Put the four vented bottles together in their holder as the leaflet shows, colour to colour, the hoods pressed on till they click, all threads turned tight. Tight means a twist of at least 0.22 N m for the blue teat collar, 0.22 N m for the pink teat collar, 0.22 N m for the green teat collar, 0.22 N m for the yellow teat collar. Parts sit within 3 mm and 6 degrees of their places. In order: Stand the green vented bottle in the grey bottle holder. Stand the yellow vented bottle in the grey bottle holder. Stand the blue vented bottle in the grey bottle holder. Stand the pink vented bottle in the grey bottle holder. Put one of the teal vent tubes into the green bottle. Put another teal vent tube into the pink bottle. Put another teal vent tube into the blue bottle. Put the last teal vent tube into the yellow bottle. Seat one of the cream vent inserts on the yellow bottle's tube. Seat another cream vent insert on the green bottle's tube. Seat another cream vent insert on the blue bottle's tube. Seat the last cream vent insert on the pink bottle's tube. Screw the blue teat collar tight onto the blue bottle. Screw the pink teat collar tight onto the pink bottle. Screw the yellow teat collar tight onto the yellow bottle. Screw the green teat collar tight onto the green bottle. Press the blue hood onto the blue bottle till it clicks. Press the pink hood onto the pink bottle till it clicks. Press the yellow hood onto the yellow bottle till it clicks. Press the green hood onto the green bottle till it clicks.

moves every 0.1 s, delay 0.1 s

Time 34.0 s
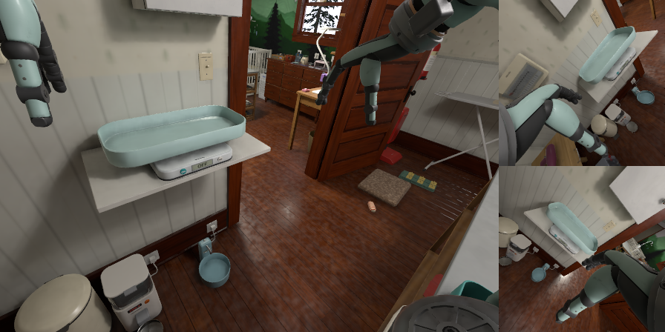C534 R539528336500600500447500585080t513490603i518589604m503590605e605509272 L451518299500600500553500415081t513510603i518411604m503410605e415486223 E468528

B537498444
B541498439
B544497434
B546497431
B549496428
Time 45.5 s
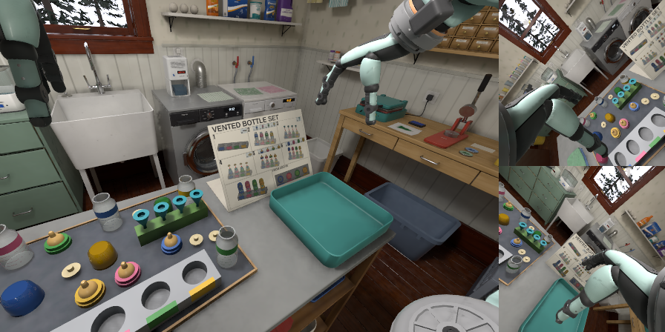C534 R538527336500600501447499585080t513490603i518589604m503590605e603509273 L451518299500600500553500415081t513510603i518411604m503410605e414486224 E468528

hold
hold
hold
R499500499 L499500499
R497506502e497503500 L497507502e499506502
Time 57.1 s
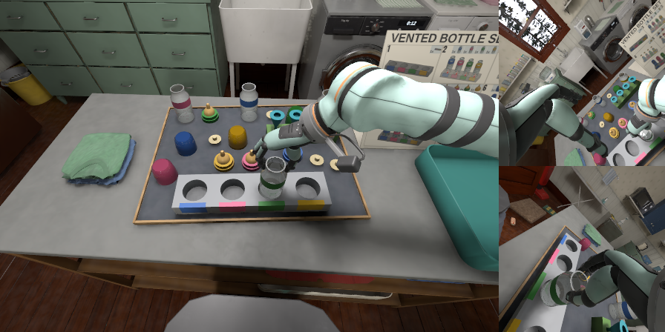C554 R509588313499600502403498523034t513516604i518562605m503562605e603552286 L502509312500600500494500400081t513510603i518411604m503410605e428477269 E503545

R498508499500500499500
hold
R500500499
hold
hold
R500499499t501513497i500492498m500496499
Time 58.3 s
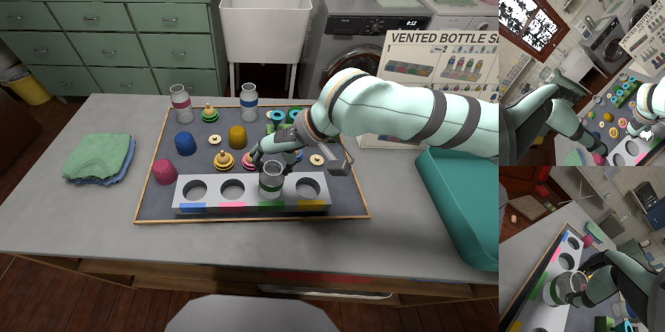C554 R509590313501600501404500527038t512513605i518565605m503564605e601553287 L502509312500600500494500400081t513510603i518411604m503410605e428477269 E503545

R507478510500516500500t500491500i500509500m500509500
R514479520500517500500t500493500i500507500
R520482530500517500500
R525486537500518500500
R527490540500518500500
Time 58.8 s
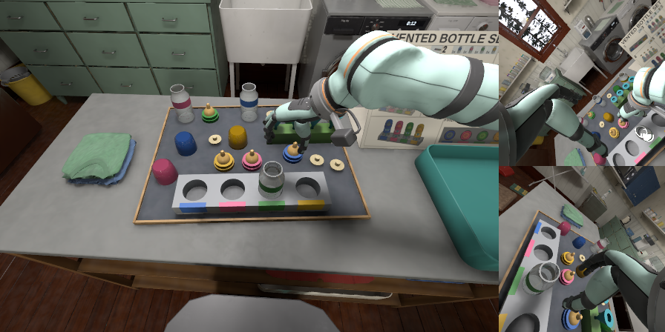C554 R516580324501600500416500555055t512505605i518573605m503573605e603544286 L502509312500600500494500400081t513510603i518411604m503410605e428477269 E503545

R527492541501517500500
R528494541501517500500
R528496541501518500500
R528497542501518499500
R528499542501517499500
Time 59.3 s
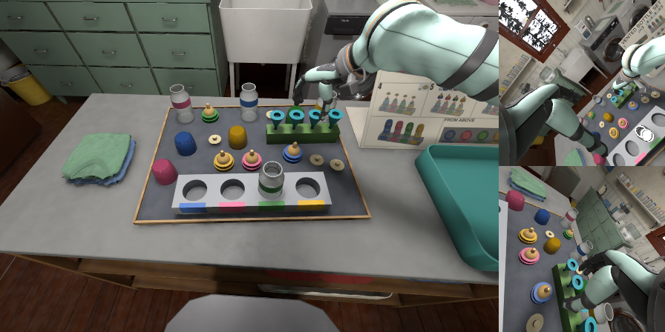C554 R532577348500600500439500580056t512505605i518573605m503574605e604542284 L502509312500600500494500400081t513510603i518411604m503410605e428477269 E503545

R528501542501517500500
R527502542501518500500
R527503540501518499500
R523505534501517499500
R518506527501517499500
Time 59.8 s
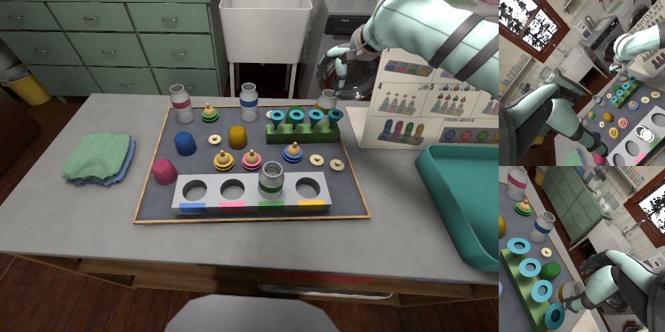C554 R548579371500600499469501595056t512505605i518573605m503574605e599542289 L502509312500600500494500400081t513510603i518411604m503410605e428477269 E503545

R511507518501515499500
R506506510501511500500
R502503504501506500500
hold
R499499499501500499500
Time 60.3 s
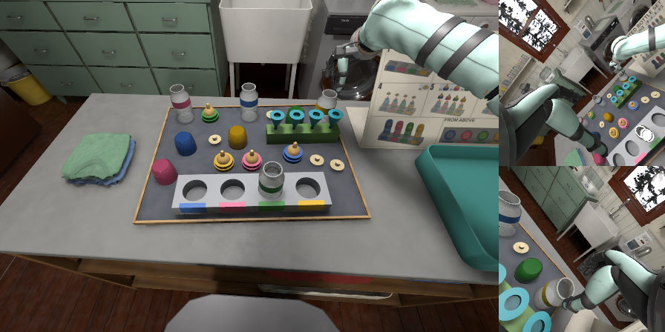C554 R553582379500600499489501599056t512505605i518573605m503574605e594543292 L502509311500600500494500400081t513510603i518411604m503410605e428477269 E503545

hold
hold
R499508498
R499517498
R499519498
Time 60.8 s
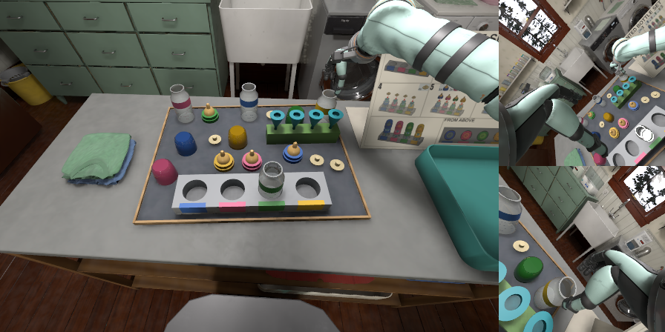C554 R553585379500600500489500599056t512505605i518573605m503574605e594544292 L502509311500600500494500400081t513510603i518411604m503410605e428477269 E503545

R499516498
R499511498
R499506499
R500502499
hold
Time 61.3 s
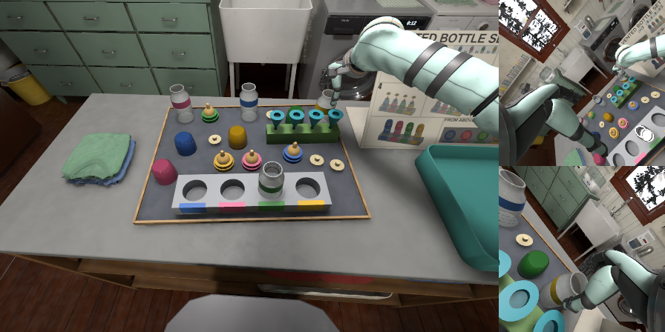C554 R552592379500600500489500599056t512505605i518573605m503574605e594549292 L502509311500600500494500400081t513510603i518411604m503410605e428477269 E503545

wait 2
Rt501505500i500494500m500494500
Rt501510500i500488500m500489500
Rt500511500i500488500m500488500
Rt500511500i500488500m500488500
Rt500510500i500495500m500495500
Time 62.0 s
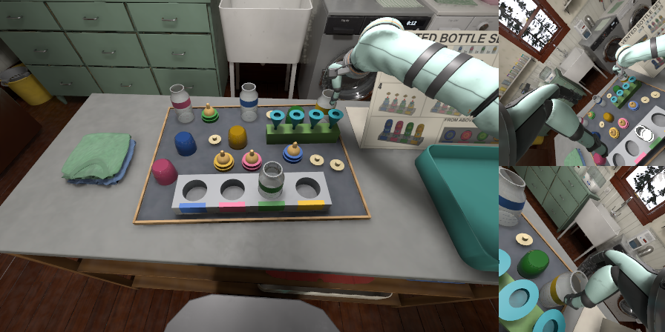C554 R553593379500600500489500599039t513512605i518564605m503565605e594549292 L502509311500600500494500400081t513510603i518411604m503410605e428477269 E503545

Rt500501499i499498499m500500499
Rt501508499i499495499m500499499
Rt501514497i499491498m500496498
R499497499500499500500t501517497i500490498m500495499
R499494499500497500500t501517496i500488497m501493498
R499487498500494500500
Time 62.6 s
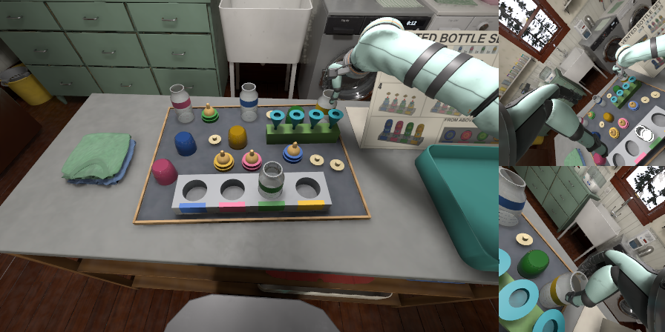C554 R553593379500600500488500599034t513515605i518561605m503562605e594549292 L502509311500600500494500400081t513510603i518411604m503410605e428477269 E503545

R499479498500491500500
R499471499500489500500t501517497
R499464499500488500500
R499458498500488500500
R499452498500488500500
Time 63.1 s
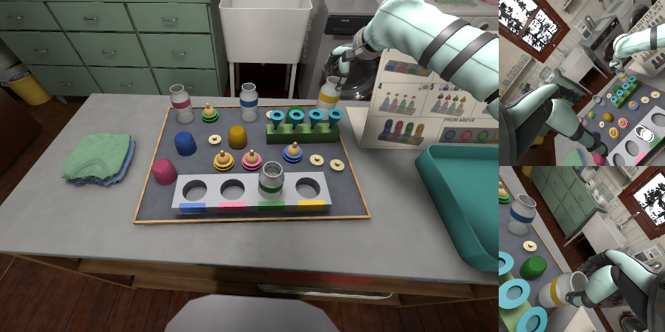C554 R553580379500600500471500596034t512514604i518561605m504561605e594544292 L502509311500600500494500400081t513510603i518411604m503410605e428477269 E503545

R496456489500487500500
R490467473500487500500
R487479461500488500500e521491485
R486489455500488500500
R484497452499488500500
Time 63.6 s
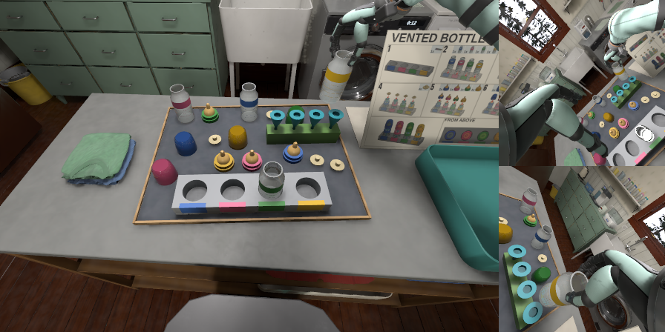C554 R549561369500600501449500586034t512514604i518561605m504561605e599536288 L502509311500600500494500400081t513510603i518411604m503410605e428477269 E503545

R484502452499488501500
R484505452499487501500
R483507452498487500500
R483509453498488500500t503517497i499489498
R484512453499488500500
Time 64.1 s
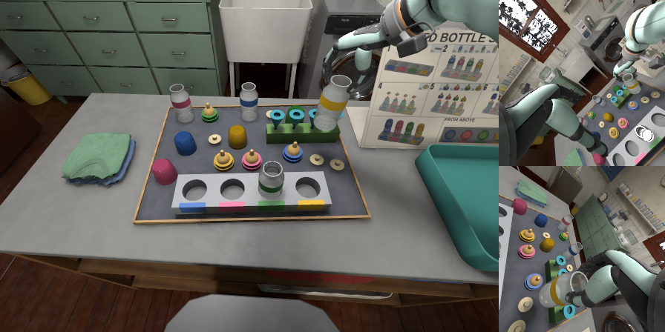C554 R541562343500600501430499571034t512514604i518561605m504561605e610537279 L502509311500600500494500400081t513510603i518411604m503410605e428477269 E503545

R484515454499487500500
R485517455499487501500
R487519460498488501500
R489520469498488500500
R492519479499488500500
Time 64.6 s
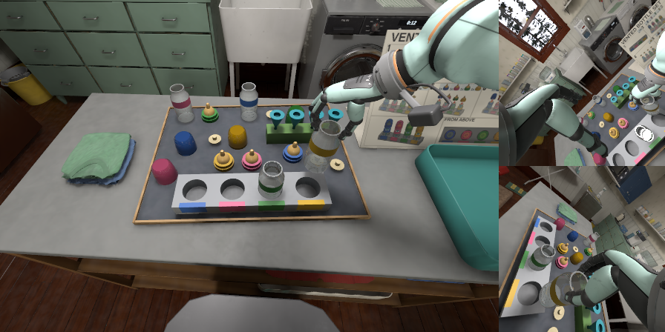C554 R533571319500600501415499553034t514514605i518561605m504561605e616540272 L502509312500600500494500400081t513510603i518411604m503410605e428477269 E503545

R495515488499490500500
R497509494499494500500t500517496m500494499
R498503497
hold
hold
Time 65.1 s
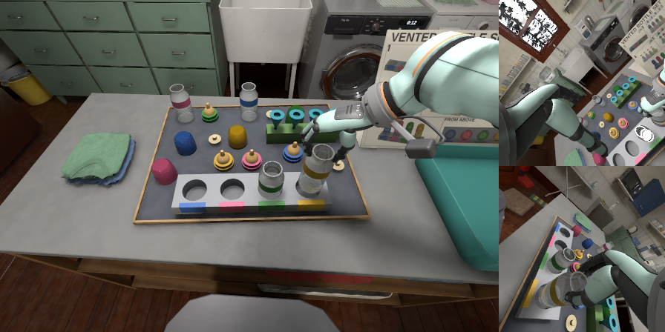C554 R531578313500600500408500540034t513515604i518561605m504561605e617545271 L502509312500600500494500400081t513510603i518411604m503410605e428477269 E503545

hold
R504504497504500506500
R508508495507500511500
R506507495505500508500
R502506497
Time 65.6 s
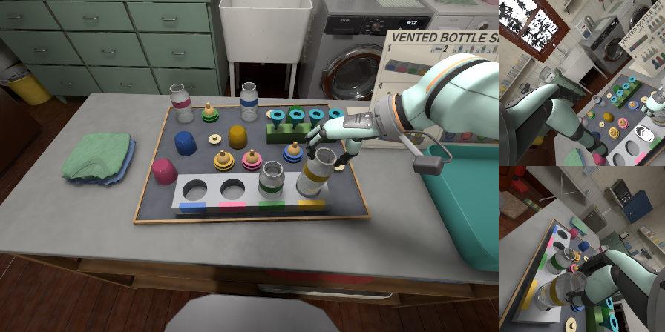C554 R533581312490599506409489540034t513515604i518561605m504561605e621548266 L502509312500600500494500400081t513510603i518411604m503410605e428477269 E503545

R500504498
R500502499
R500501499499500499500
R499502499499500497500
R496504500498500495500
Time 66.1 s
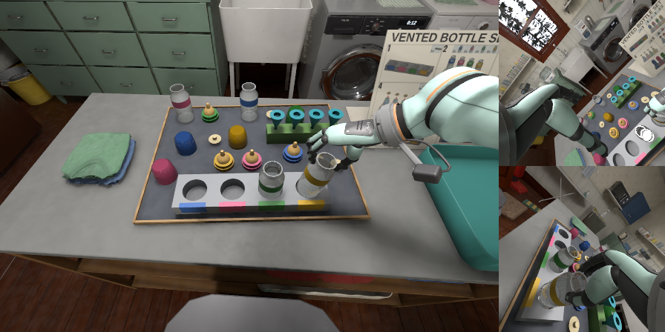C554 R534584312490599506409489540034t513515604i518561605m504561605e622549264 L502509312500600500494500400081t513510603i518411604m503410605e428477269 E503545

R492507502498500494500
R491511502498500494500
R492513502498500495500
R496511501499500497500
R498507499
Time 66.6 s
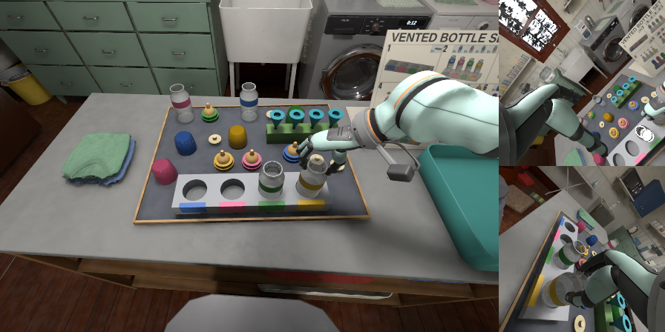C554 R531590313500600502408499540034t513515604i518561605m504561605e617551270 L502509312500600500494500400081t513510603i518411604m503410605e428477269 E503545

R499503498
hold
hold
hold
Rt501509499i500494499m500497499 L498505507500504500500t500495501i500505501m500506500e496509514
R500498499t500501500i500500501m500500501 L498512515500507500500t500489501i500511501m500511500e492518525
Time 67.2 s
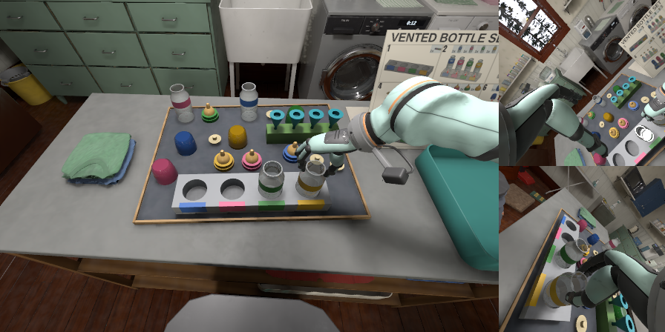C554 R531591313500600502408499540034t513515604i518561605m504561605e617552271 L502509312500600500494500400081t513510603i518411604m503410605e428477269 E503545

Rt500499500i500501500m500501500 L497519524500508500500i500512501m500512500e492522528
R499498499t500499500i500502500m500502500 L496525529500509500500t500491500i500508500m500507500
R499494499500503500500t500498500i500502499m500502499 L496529533500509500500t500489501i500506501m500503500
R500488499500506500500t500498500i500503500m500503500 L496532535500509499500t500498500i500501500m500502500
R505481500500509500500t500492500i500509500m500509500 L496533535501509499500t500494500i500503500m500503500
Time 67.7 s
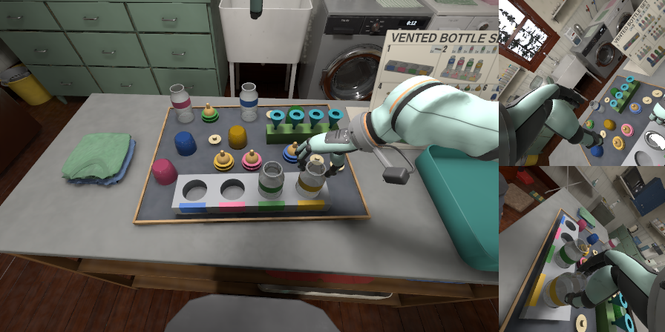C554 R531590313500600502409499541038t513512604i518563606m503564606e617552271 L501521326499600500479499402061t513497605i518424606m503422605e424488283 E503545

R511475502500511500500t500492500i499510500m500510500 L496533536501508500500t501481498i500512499m500507499
R522473504499513500500t500495500 L496533536500508500500t500500499i500501500m500503500
R533473507499513500500t500498500m500503500 L496533536500509499500t500504500
R541475509500513500500m500501500 L497534537501509499500
R545477510500513500500 L497534537501508500500
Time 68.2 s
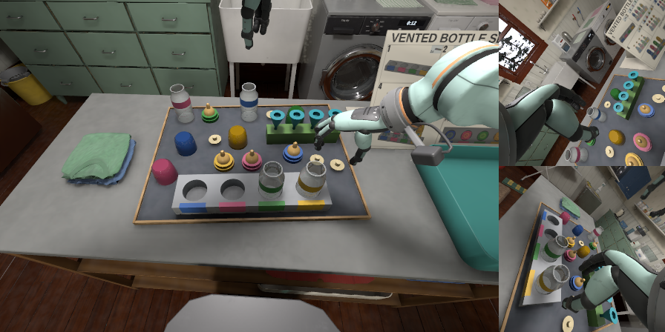C554 R541578315500600501420500560056t513505604i518573606m503574605e622541263 L499541346500600499463499407049t513489604i518429606m503427605e422505296 E503545

R547480510499513500500 L496534536501508500500
R547483510499513500500 L496534536501508499500
R541488509500513499500 L496534535501509499500
R534492508500513499500 L496535536501509500500
R523497505500511500500 L496535536501508500500
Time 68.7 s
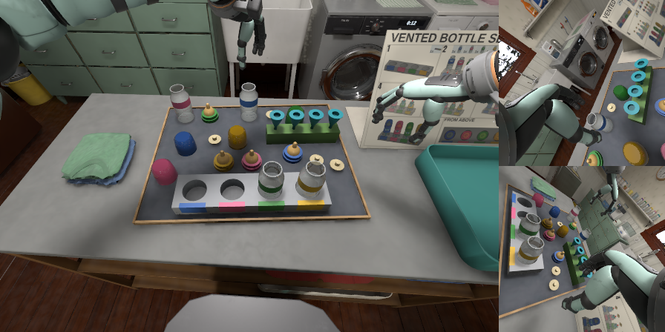C554 R566569321500600500438500578056t513505604i517574605m503574606e627533247 L497560367500600499448499415055t513494605i518427606m503427605e425524304 E503545

R514500502500508500500 L497534534501508499500
R506500500500504499500 L497530528501508499500
L497525521501508500500
L498518514502507500500
L499512507502505499500
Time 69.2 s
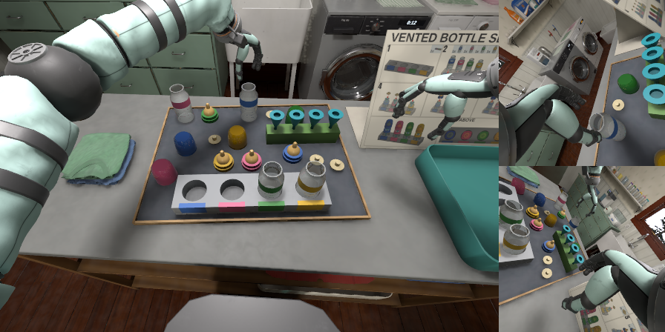C554 R574569323500600500448500585056t513505604i517574605m503574606e628531243 L496579385500600499435499424055t513494605i518427606m503427605e437540308 E503545

L499504502501503500500
R499499499
hold
hold
hold
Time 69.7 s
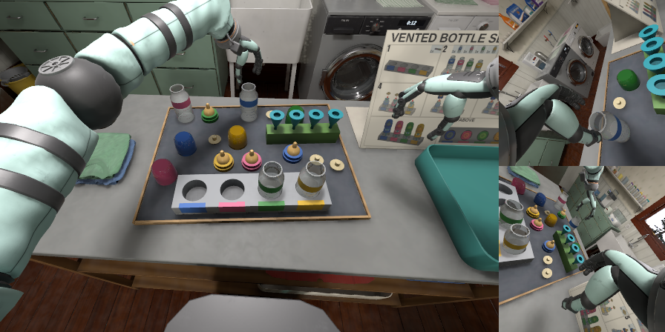C554 R574569323500600500448500585056t513505604i517574605m503574606e628531243 L496582387500600500431500428055t513494605i518427606m503427605e441542309 E503545

hold
L498498497
L498497496
hold
hold
L498500498
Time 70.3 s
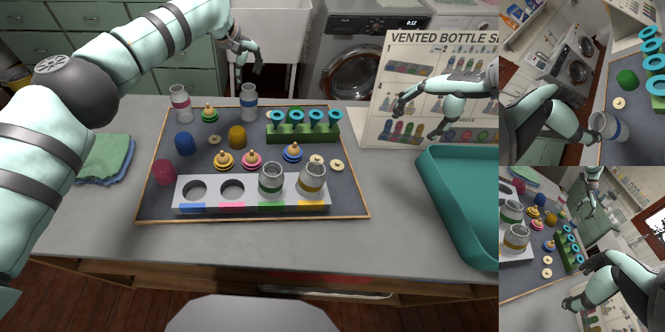C554 R574569323500600500448500585056t513505604i517574605m503574606e628531243 L496582387500600500431500428055t513494605i518427606m503427605e440542309 E503545

L498508499
L499517500
L499519500
L499516499
L499511498
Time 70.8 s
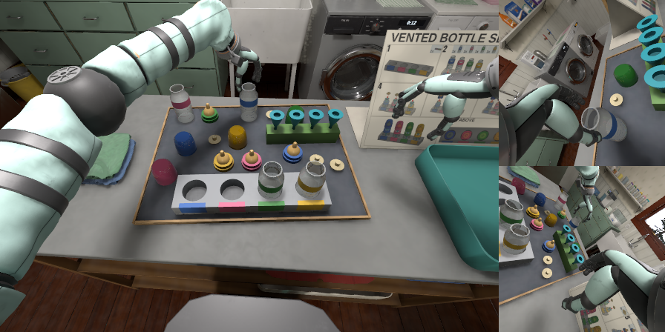C554 R574569323500600500448500585056t513505604i517574605m503574606e628531243 L496590387500600500431500428055t513494605i518427606m503427605e441546309 E503545

L499506498
L499502498
hold
hold
Lt500495500i500503500m500506500
Lt500490500i500509500m500511500
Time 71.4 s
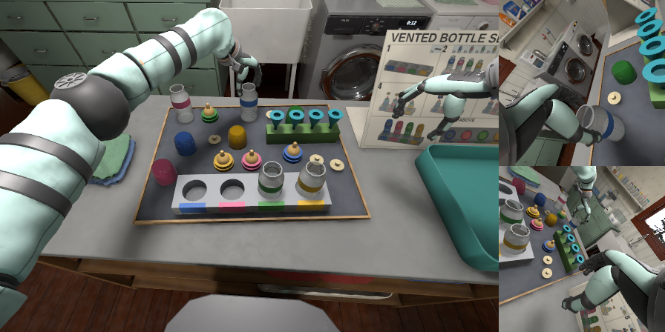C554 R574569323500600500448500585056t513505604i517574605m503574606e628531243 L496593388500600500431500428055t513494605i518427606m503427605e441548309 E503545

Lt500489500i500510500m500512500
Lt500489500i500510500m500512500
Lt500491500i500508500m500505500
Lt500501499i500502499m500501499
Lt500494499i500505499m500502499
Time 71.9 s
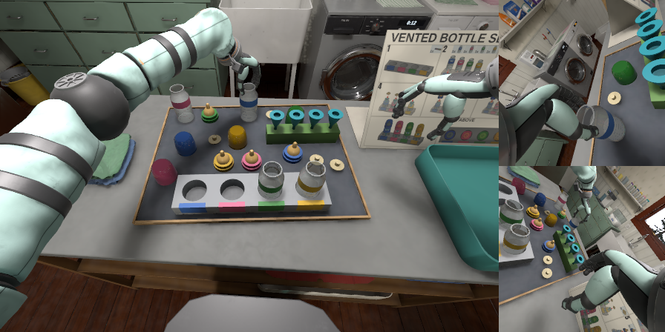C554 R574569323500600500448500585056t513505604i517574605m503574606e628531243 L496593388500600500431500428035t513486605i518437606m503438606e441548309 E503545

Lt501487497i500508498m500504498
Lt501482497i500510498m500505499
Li499510498
L498497497t501483496i499512497m500507498
L498494497500502499500
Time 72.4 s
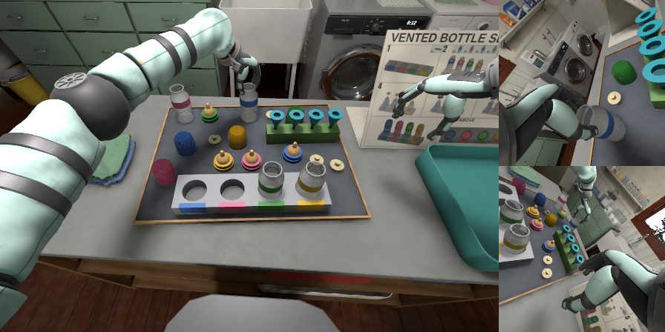C554 R574569323500600500448500585056t513505604i517574605m503574606e628531243 L496593387500600500431500428034t513485605i518438605m503438605e441548309 E503545

L498487497500504499500
L498479496500507500500m501506499
L496472491500509500500e496486500
L493466483500509500500
L488466474500509500500
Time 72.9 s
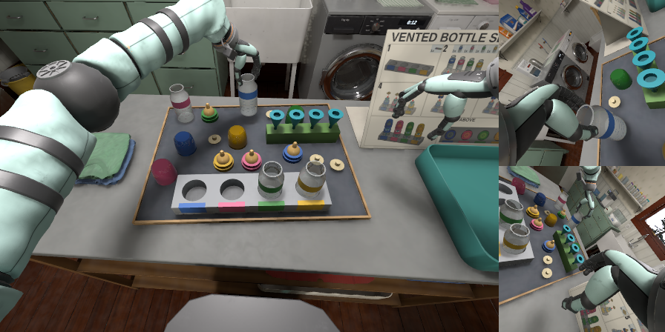C554 R574569323500600500448500585056t513505604i517574605m503574606e628531243 L495583385500600500423500436034t513485604i518438605m504439605e439544309 E503545

L483469464500509500500
L480476456500509500500
L479483453499510500500
L479489452498510499500
L479493451498509500500e460495482
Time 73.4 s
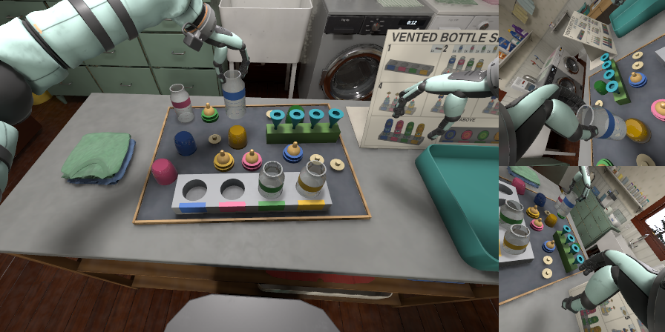C554 R574569323500600500448500585056t513505604i517574605m503574606e628531243 L486570364500600502413501451034t513485604i518438605m504439605e415537304 E503545

L479497450498509500500e462495480
L479500451499510500500
L478502451499510500500
L478504451498509500500
L479507451498509500500
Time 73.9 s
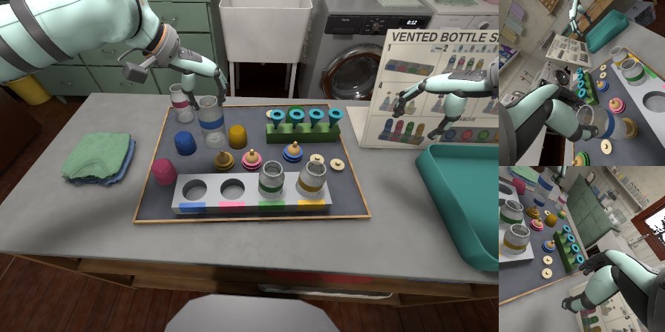C554 R574569323500600500448500585056t513505604i517574605m503574606e628531243 L474570337500600502406501466034t513485604i518438605m504439605e393536292 E503545

L480509452498510500500
L482510456498510500500
L485511463499509500500
L488511472499509501500
L493509482499507501500
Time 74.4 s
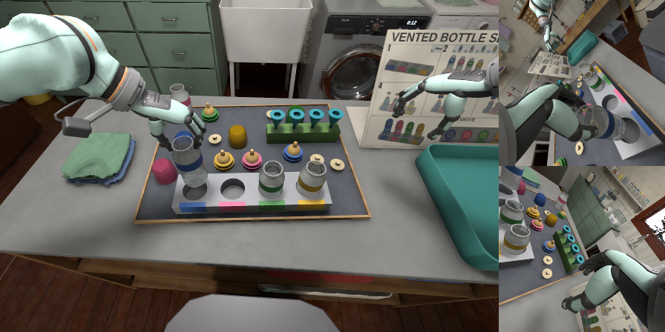C554 R574569323500600500448500585056t513505604i517574605m503574606e628531244 L465576315501600502401501483034t513485604i518438605m504439605e379536278 E503545

L496506491499505500500
L498502496
hold
hold
hold
L500499499
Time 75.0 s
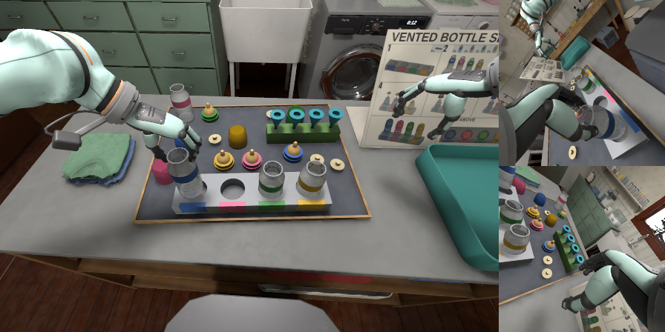C554 R574569323500600500448500585056t513505604i517574605m503574606e628531244 L463578312500600500401500489034t513485604i518438605m504439605e377537275 E503545

L501499500
hold
L500499499
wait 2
L495503498503500494500
L491508498505499489500
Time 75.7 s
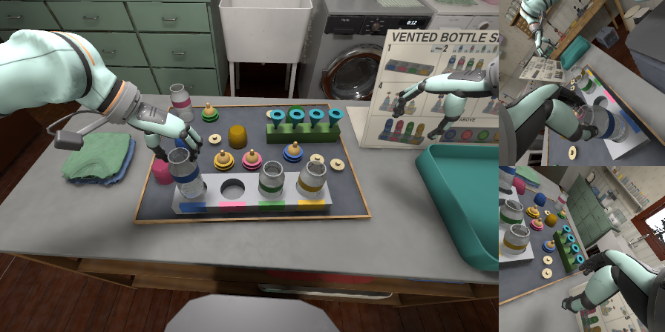C554 R574569323500600500448500585056t513505604i517574605m503574606e628531244 L464578312500600500401500489034t513485604i518438605m504439605e377538275 E503545

L492508498504499492500
L496506499502500497500
L498504499
L498502499
L499501499500500502500
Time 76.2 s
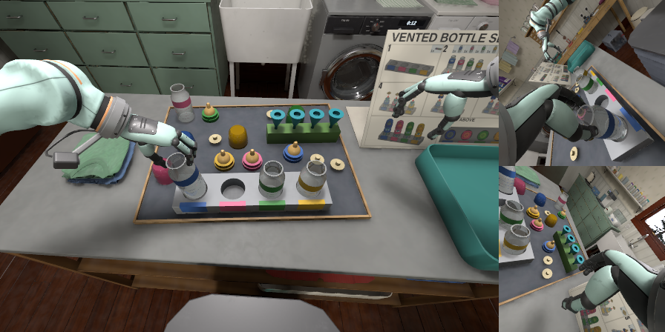C554 R574569323500600500448500585056t513505604i517574605m503574606e628531244 L461583312512599506401512489034t513485604i518438605m504439605e372540269 E503545

L501501499500500503500
L504504499499500504500
L507508499499500506500
L508511500500500507500i500511498m500507497
L507513500500500506500
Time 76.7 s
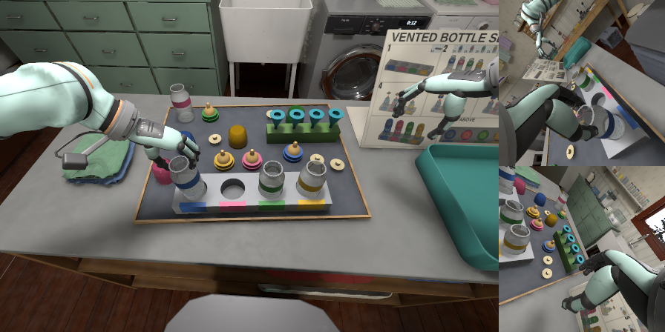C554 R574569323500600500448500585056t513505604i517574605m503574606e628531244 L462586312505600505401505489034t513485604i518438605m504439605e374541272 E503545

L504511499
L501507498
L499504498
hold
hold
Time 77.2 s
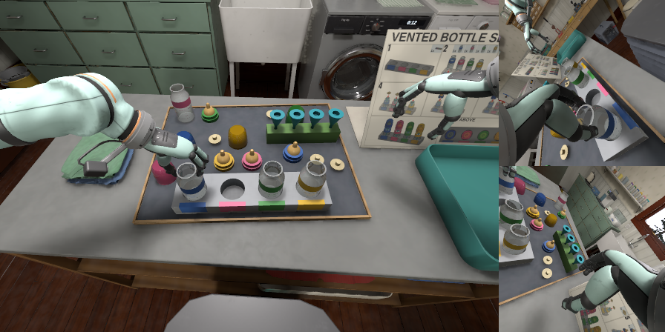C554 R574569323500600500448500585056t513505604i517574605m503574606e628531244 L464591312500600505401500489034t513485604i518438605m503440605e376544276 E503545

hold
L499499499t501491499i500505499m500503499
L499498499t501500500i500501500m500501500
Lt500501500i500499500m500499500
L500498499t500501500i500498500m500498500
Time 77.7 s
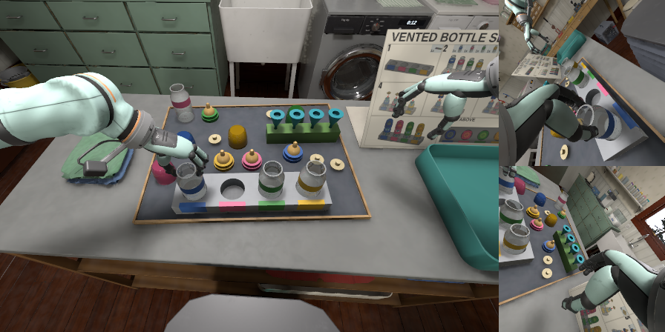C554 R574569323500600500448500585056t513505604i517574605m503574606e628531244 L464591312500600504401500489035t513486604i518438605m503439605e376543276 E503545

L500494499500498500500t500501500i500497500m500497500
L499489500500495500500t500502500i500497500m500497500
L498483505500493500500t500508500i500492500m500491500
L496478512499491500500i500491500m500490500
L493479523499490500500
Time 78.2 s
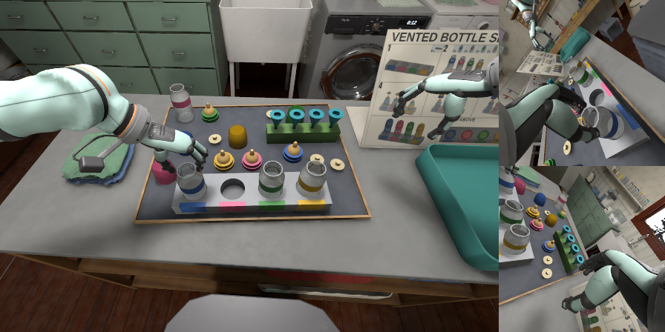C554 R574569323500600500448500585056t513505604i517574605m503574606e628531244 L464587313499600504402500482043t513490604i518433605m503434605e376541275 E503545

L491482534500490500500t500502500i499497500e507493508
L489486541500491500500
L487490545500491500500
L486493547500490499500
L486495548500489499500
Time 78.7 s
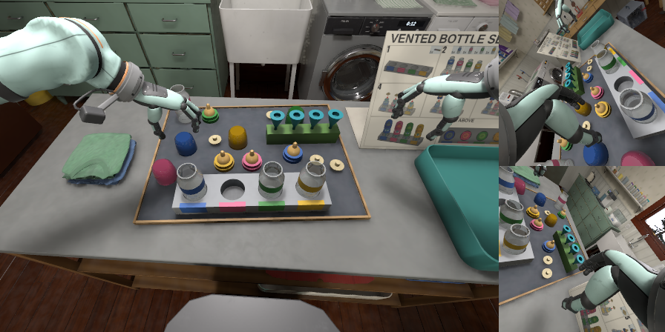C554 R574569324500600500448500585056t513505604i517574605m503574606e628531244 L459579333499600502407499464056t513495604i518427605m503427605e380539280 E503545

L487497547501490500500
L487498547501490500500
L486499547501490500500
L486501547501490501500
L487502548501489500500
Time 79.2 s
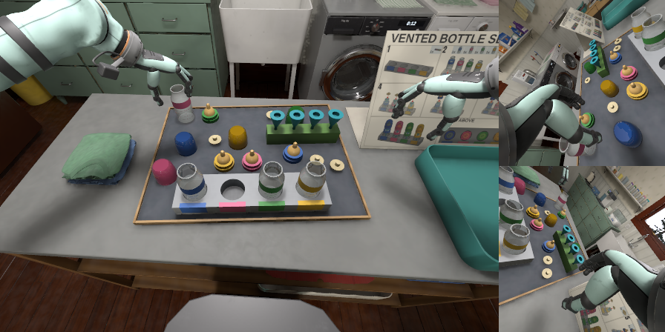C554 R574569323500600500448500585056t513505604i517574605m503574606e628531244 L451578360500600500415500447056t513495604i517427605m503426605e389542290 E503545

L487503546501489500500
L489505539501490500500
L491507531501490501500
L494507521501491501500
L496506512502493500500
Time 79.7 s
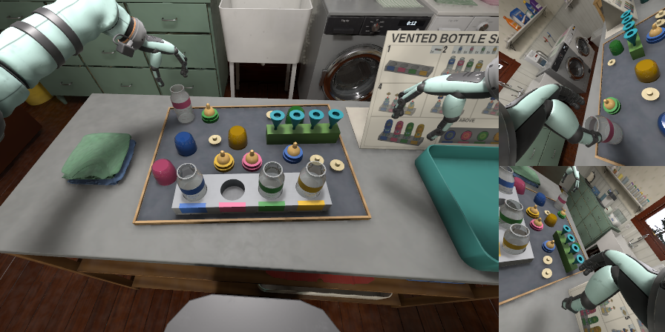C554 R574569323500600500448500585056t513505604i517574605m503574606e628531243 L445581383500600499427499432056t513495604i517427605m503426605e403544300 E503545

hold
L499500500
hold
hold
L500509499
